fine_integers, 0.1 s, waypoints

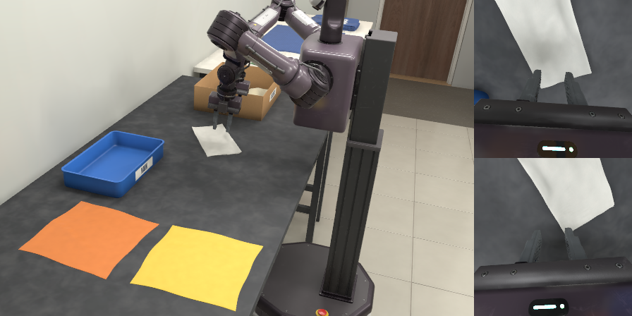R 410 -95 91, 9 7 -99, 99 13 10, 36. L 386 78 90, 10 -4 -99, -99 -13 -10, 36. Base. Camera -145 1721 845, 24 -86 -45, -95 -30 6
40957,-9524,9080,20525,23393,1761,3642,38617,7767,9032,-23294,20468,-1607,3638,0,0,0

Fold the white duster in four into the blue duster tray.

40355,-7617,8580,23555,20868,1622,3642,41930,7240,8532,-20820,23722,-1277,3638,-13,-6,2
